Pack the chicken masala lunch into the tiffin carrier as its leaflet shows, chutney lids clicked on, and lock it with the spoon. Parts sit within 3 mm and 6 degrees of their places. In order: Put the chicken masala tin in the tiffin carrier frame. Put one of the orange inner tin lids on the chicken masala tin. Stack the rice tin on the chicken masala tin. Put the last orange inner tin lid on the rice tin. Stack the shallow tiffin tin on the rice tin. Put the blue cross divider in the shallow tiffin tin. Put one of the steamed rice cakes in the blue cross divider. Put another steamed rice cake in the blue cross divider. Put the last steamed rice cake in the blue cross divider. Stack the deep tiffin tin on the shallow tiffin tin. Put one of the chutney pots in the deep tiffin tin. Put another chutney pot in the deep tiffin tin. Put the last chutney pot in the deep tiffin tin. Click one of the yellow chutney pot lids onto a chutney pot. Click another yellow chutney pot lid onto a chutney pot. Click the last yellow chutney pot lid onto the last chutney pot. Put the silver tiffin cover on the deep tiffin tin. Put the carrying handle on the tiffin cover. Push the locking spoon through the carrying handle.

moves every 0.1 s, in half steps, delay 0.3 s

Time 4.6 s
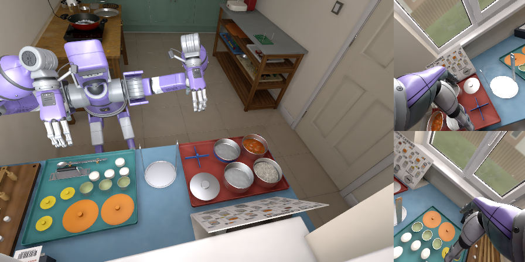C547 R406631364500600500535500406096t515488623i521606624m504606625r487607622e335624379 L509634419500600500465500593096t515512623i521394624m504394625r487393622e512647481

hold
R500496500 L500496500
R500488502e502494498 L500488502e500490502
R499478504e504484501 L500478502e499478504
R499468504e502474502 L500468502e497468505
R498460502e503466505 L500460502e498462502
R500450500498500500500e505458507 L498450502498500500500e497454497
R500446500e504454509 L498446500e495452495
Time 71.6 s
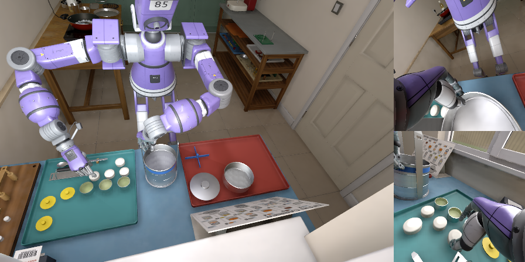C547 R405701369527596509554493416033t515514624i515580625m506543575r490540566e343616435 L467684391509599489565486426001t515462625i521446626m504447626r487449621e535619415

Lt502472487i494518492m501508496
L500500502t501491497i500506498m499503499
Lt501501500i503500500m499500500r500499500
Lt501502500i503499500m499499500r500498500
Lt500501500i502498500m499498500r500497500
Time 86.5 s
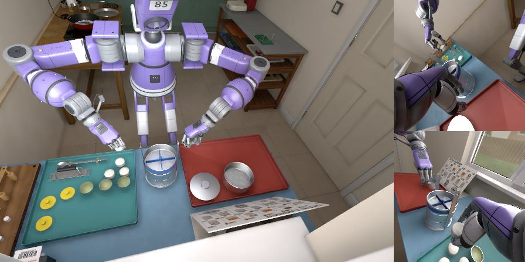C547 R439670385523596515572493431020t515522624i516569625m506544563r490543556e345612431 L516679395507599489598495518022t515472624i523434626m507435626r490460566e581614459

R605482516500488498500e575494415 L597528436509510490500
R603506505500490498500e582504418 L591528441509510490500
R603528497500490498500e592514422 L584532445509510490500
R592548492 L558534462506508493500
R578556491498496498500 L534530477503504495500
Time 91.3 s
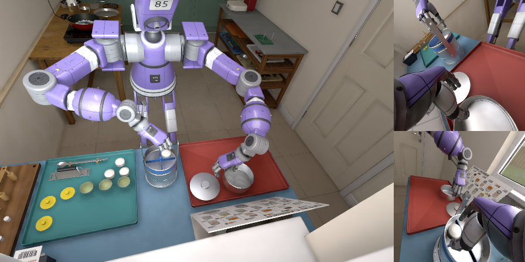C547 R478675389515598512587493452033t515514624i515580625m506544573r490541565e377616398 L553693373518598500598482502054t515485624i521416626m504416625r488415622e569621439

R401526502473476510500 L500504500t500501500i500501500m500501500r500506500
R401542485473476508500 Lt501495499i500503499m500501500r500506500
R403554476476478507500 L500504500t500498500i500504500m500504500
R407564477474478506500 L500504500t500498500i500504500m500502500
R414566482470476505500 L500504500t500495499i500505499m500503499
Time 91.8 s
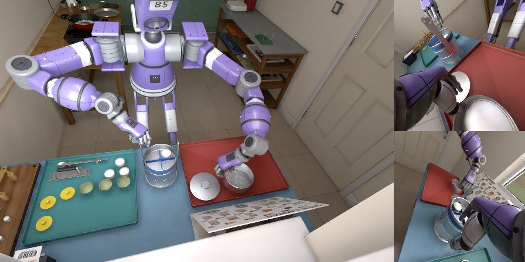C547 R453678391505599490596492472033t515514624i515580625m506544574r490541566e358611412 L553694373518598500598482502030t515475624i521429626m504429625r488431622e569621439

R427566496470476505500 L500504500t500501500i500501500m500501500
R439564505472478504500 Lt500497500i500502500m500502500
R461556510479484501500 Lt500502501i500500501
R477548509485488501500 Lt500499500i500501500
R490528506 Lt500502500i500499500m500501500
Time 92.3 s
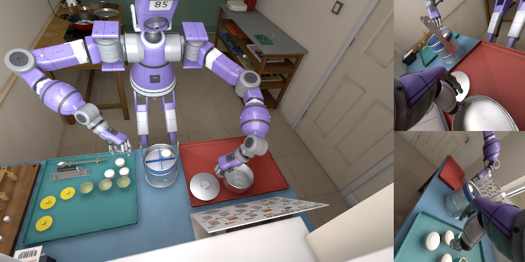C547 R432694387505594467600493494033t515514624i515580625m506544574r490541566e346614428 L553695373518598501598482502022t515471624i521435625m504433625r488434622e569622439

R498512502 Lt500501500
hold
R500500500500500500500
hold
hold
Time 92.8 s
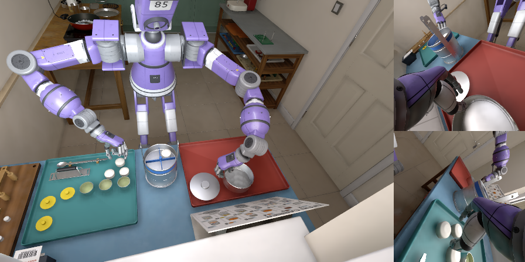C547 R427702388507591460600493502033t515514624i515580625m506544574r490541566e345617431 L553695373518598500598482502022t515471624i521435625m504434625r488434622e569622439

R502520498
R502540498t500503500i500497500
R502552500t500506500i500495500
R500546500i500495500
R500528500i500495500
Rt500503500i500495500
Rt500503500i500495500
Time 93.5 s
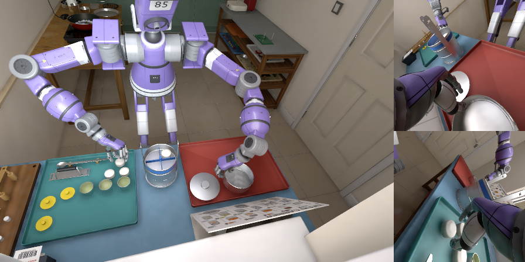C547 R428707388507591460600493502031t515515624i515579625m506544574r490541566e346621429 L553695373518598500598482502022t515472624i521434625m504435625r488434622e569622439

R500500500t500499501i500499500
Rt501503500i501496499r500500499
Rt501505499i501494499m500500497r500500497
R500496500t501507499i501492499
R502480498t500506499m500500497r500500497
R505460495500502500500t500506499m500500497r500500497
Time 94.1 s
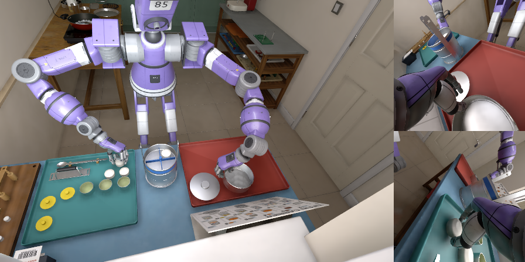C547 R428712388507591460600493502024t515519625i515573625m506544574r490541566e347623429 L553695373518598500598482502022t515472624i521434625m504435625r488434622e569622439

R515444479500508500500t500507499i500493499m500500497
R527440461500512500500m500500497r500500497
R542440442500516500500t500508499m500500497e521490464
R551440430500518500500i501493499m500500497r500501498e530490449
R553440422500520500500t500508499r500501498
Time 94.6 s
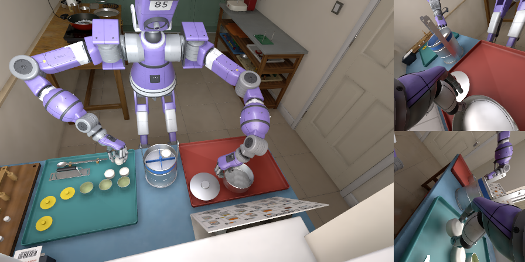C547 R429705386506591459600493500021t515521624i515570625m506544569r490541561e346620429 L553695373518598500598482502022t515472624i521434625m504435625r488434622e569622439

R553440422500520500500i501492499m500501498
R556440425498522500500i501492498r500501499 L500500500
R561440430498522500500
R571442440500524500500t500509498i501492498m500500499r500501499
R580450457500524500500
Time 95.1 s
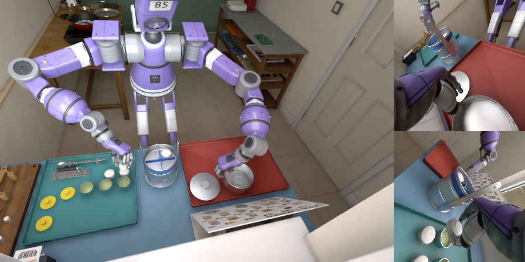C547 R441690369500591459598493484020t515522624i515570626m506544565r490542558e354618417 L553695373518598501598482502022t515472624i521434625m504435625r488434622e569622439

R591456478498524500500r500501499e579498440
R595464497498524500500m500500499
R587470516498524500500
R567482532500522500500
R538490548498520500500
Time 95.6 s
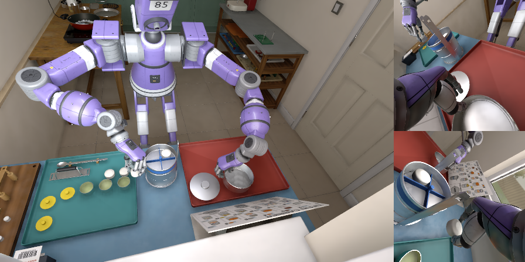C547 R459676355491591460593493464019t515522624i515569625m506545563r490543556e370617402 L553695373518598501598482502022t515472624i521434625m504435625r488434622e569622439

R518498557498520500500
R501508551500516500500e520510494
R493516537500510500500
R493518521500506502500
R495516513
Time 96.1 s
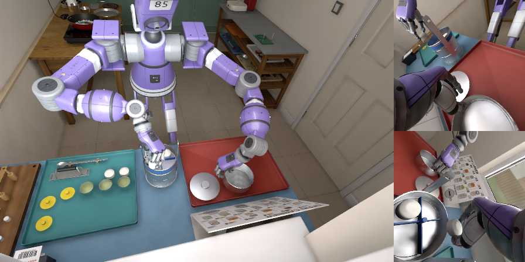C547 R474672364484591462584492446019t515523624i515569625m507545563r490543556e385620394 L553695373518598501598482502022t515472624i521434625m504435625r488434622e569622439

hold
hold
hold
R500514498502502500500
R500528498
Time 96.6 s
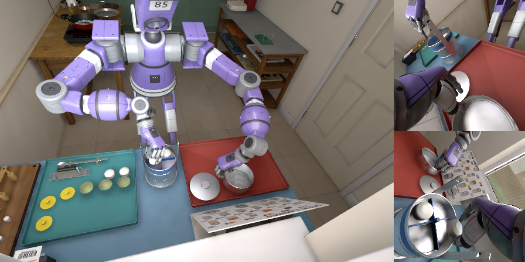C547 R472675370481591463581493442019t515523624i515569625m507545563r490543556e387622394 L553695373518598500598482502022t515472624i521434625m504435625r488434622e569622439

R500538498
R500538500500500498500
R500536500
R500530500t501506499i501494499
R500520500t500502500i500498500
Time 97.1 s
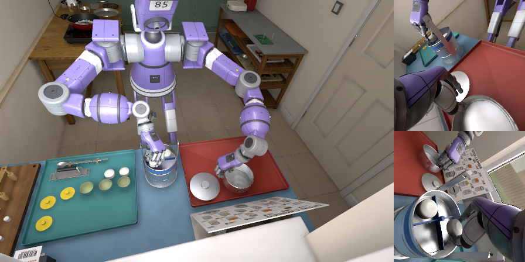C547 R472680370481591464581494441019t515523624i515569625m507545563r490543556e387625394 L553695373518598500598482502022t515472624i521434625m504435625r488434622e569622439

Rt500499500i500501500
Rt500499500i500501500
R500502500t500498500i500502500
Rt500498500i500502500
Rt500496500i500504500
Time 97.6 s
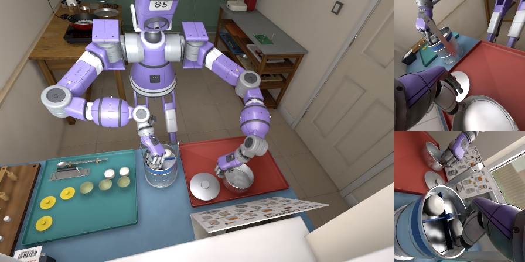C547 R472686370482591464581493441021t514522624i515570625m507545563r490543556e387629395 L553695373518598500598482502022t515472624i521434625m504435625r488434622e569622439

Ri500503500
hold
Rm500500501
R500496500r500499501
R500478500m500500502e501482496
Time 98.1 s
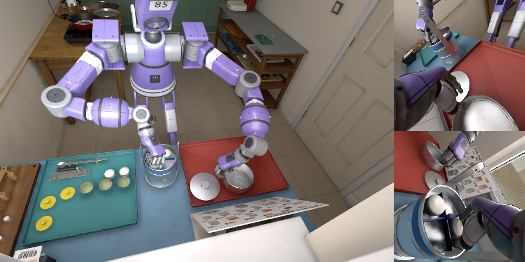C547 R472686370482592464581493441027t514518624i515574625m507545563r490543556e387629395 L553695373518598500598482502022t515472624i521434625m504435625r488434622e569622439

R500458498t500498500i500503500m500499504r500498504e499470494
R502448490t500496500i500505500m500499507r500499505
R504454481t501496500m500499507r500499505
R503466460502498498500i500503500m500500506r500499505
R500480445505498495500r500499504
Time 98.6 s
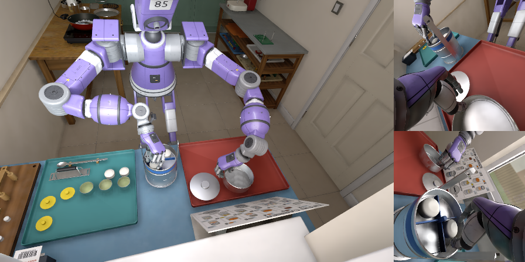C547 R472682369482591464581493441028t514517624i515575625m506544565r490542558e387626395 L553695373518598500598482502022t515472624i521434625m504435625r488434622e569622439

R482494443505498495500m500500502
R461502454505498495500
R433512470505496495500r500500501e436490528
R411520486503498495500m500500501e416492542
R400530506503498495500e412496554
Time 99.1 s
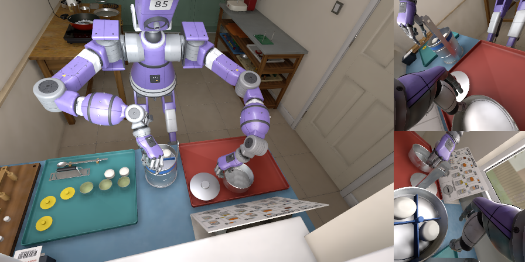C547 R471675358484593467581493442033t515513624i515580625m506544573r490540565e385621395 L553695373518598501598482502022t515472624i521434625m504435625r488434622e569622439

R397538520505498497500
R401544531505498497500
R405548540
R408550543502498498500
R410550543502498498500
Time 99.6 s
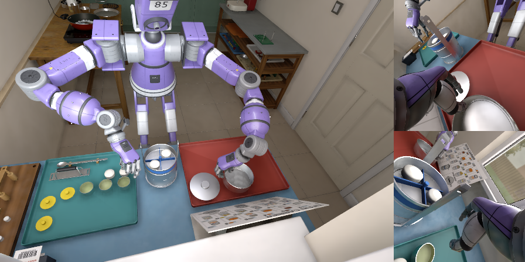C547 R448682358489595470582492444034t515513624i515580625m506543574r490540566e366620406 L553695373518598500598482502022t515472624i521434625m504435625r488434622e569622439

R415550538
R423552534502500498500
R445548524
R468542513502500498500
R488524506
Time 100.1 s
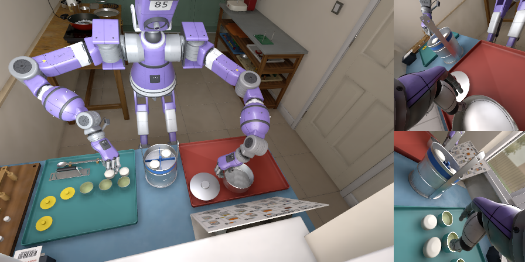C547 R425694369491595471583491445034t515513624i515580625m506543574r490540566e349620425 L553695373518598500598482502022t515472624i521434625m504435625r488434622e569622439

R498510502
hold
hold
R500520498
R500542498t500503500i500497500
R500552500t500505500i500495500
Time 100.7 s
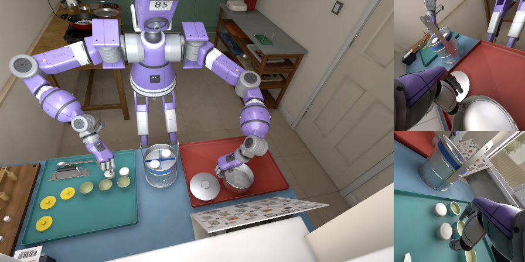C547 R419701371492596472583491445034t515513624i515580625m506543574r490540566e346621430 L553695373518598500598482502022t515472624i521434625m504435625r488434622e569622439

R500546500i500495500
R502530502t500504500i500495500
Rt500504500i500495500
Ri500495500
Rt500503500i500499500
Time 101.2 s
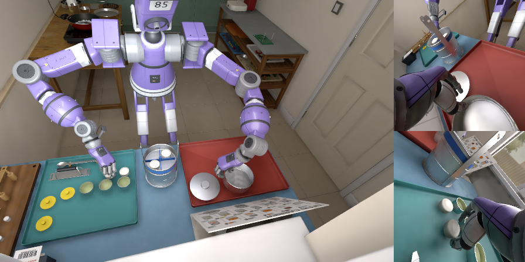C547 R419710371491596472583491444028t515517624i515576625m506543574r490540566e348625428 L553695373518598500598482502022t515472624i521434625m504435625r488434622e569622439

Ri501496499m500500499
Rt500506499i501492498m500500497r500500497
R500496498t500506499
R500478498500502500500t501508499i501492499m500500497r500500497
R504458501500506500500i501493499m500500497r500500497
R514450501500518500500m500500497e499482496
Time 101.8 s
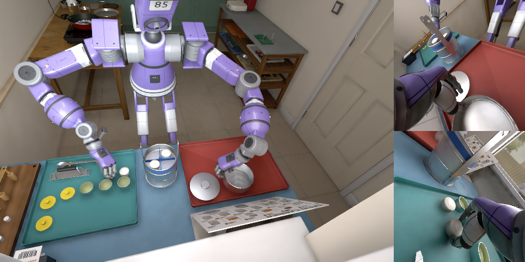C547 R419712371491596472583491444023t515520624i515572625m507544573r490540565e348626428 L553695373518598500598482502022t515472624i521434625m504435625r488434622e569622439

R526450502500528500500t500508499i500493499m500500497r500500497
R534454502500534500500t500509499i500492499m500500497r500500497
R536460504500538500500i501492499m500500497
R536464504500540500500i501491499m500500497r500501497
R534466504500540500500
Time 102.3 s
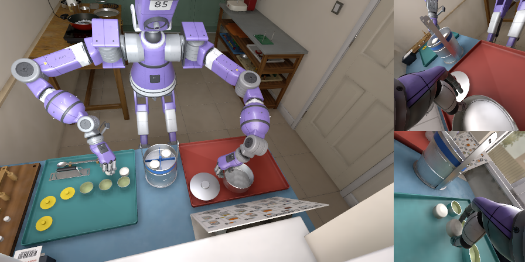C547 R422703371489596473576491436021t516521624i515570625m507544568r490540561e348623427 L553695373518598500598482502022t515472624i521434625m504435625r488434622e569622439

R533464501500540500500m500501498
R531464501500540502500m500501498r500501499
R528464502500540502500
R528464504500540502500e557514449
R529462509500540500500
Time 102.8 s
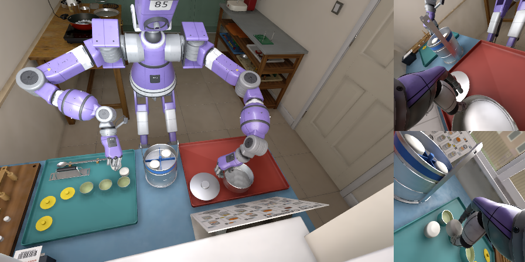C547 R430694372482596478552491415020t515522624i515569626m507544565r490541557e356628418 L553695373518598501598482502022t515472624i521434625m504435625r488434622e569622439

R531458515500542500500
R536458529502540502500
R542458538502538502500e593502445
R542466540502532500500e591444435
R535472537500526500500e587398436
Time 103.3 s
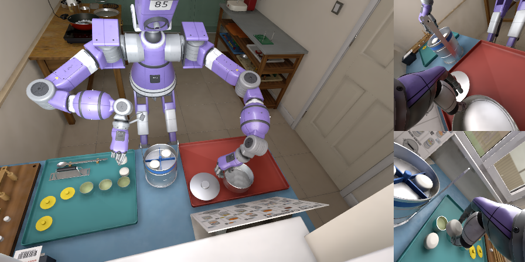C547 R437683375475596487516491402020t515522624i515569626m507545563r490542556e370632406 L553695373518598501598482502022t515472624i521434625m504435625r488434622e569622439

R529474535500522502500e586388448
R530474538502522502500e590400463
R545474547502528502500e615410473
R560472553502534500500e631418485
R565478538502534500500e620442497
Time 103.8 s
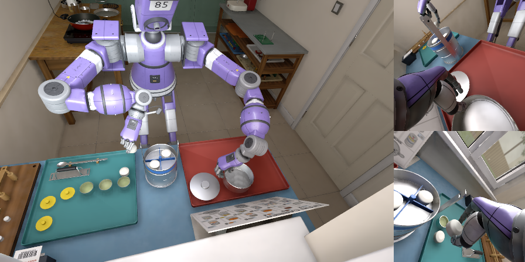C547 R447675385473596494489491401020t515522624i515569626m507545563r490542556e392618392 L553695373518598500598482502022t515472624i521434625m504435625r488434622e569622439

R560488514502534500500e592466503
R555504484504532501500e570478506
R552514463502532500500e565470511
R539520456500524500500e551472512
R525524463500518500500e535486508
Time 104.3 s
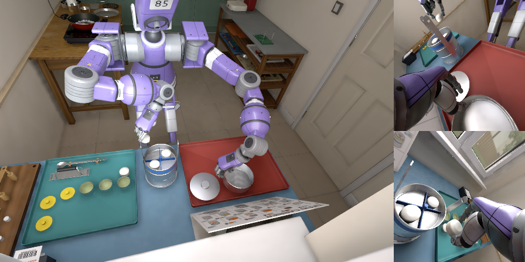C547 R460669394471596502463491407020t515522624i515569626m507545563r490542556e419602388 L553695373518598501598482502022t515472624i521434625m504435625r488434622e569622439

R512522476500510498500e519494504
R503516488500506498500e515490506
R501508494e509490504
Re500500500
hold
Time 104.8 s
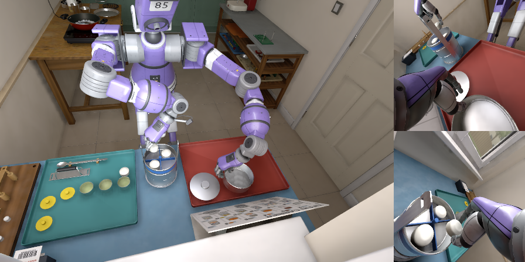C547 R469674386472596509445491417020t515522624i515569626m507545563r490542556e431597390 L553696373518598501598482502022t515472624i521434625m504435625r488434622e569623439

hold
R500498500498500500500
hold
R500506500
R498518498
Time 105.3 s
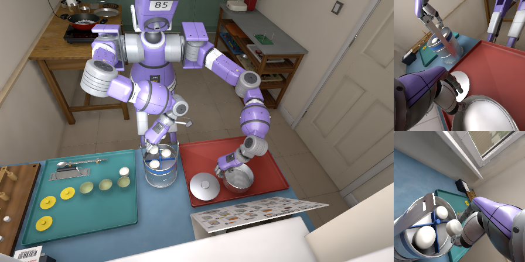C547 R469675385472596509445492417020t515522624i515569626m507545563r490542556e432597391 L553695373518598500598482502022t515472624i521434625m504435625r488434622e569622439

R498530498
R500538500
R502538500
R500532500
R500524500t500504499i501497499
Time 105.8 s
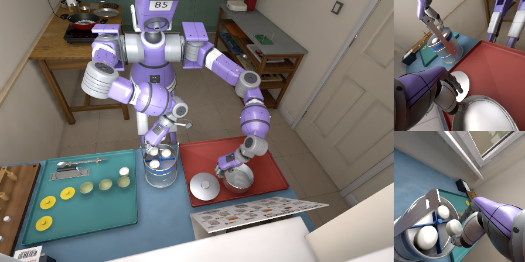C547 R469678385472596508444491417020t515522624i515569626m507545563r490542556e432599390 L553695373518598500598482502022t515472624i521434625m504435625r488434622e569622439

R500512500t500501500i500499500
R500504500t500499500i500501500
Rt500498500i500501500
Rt500498500i500502500
Rt500497500i500503500
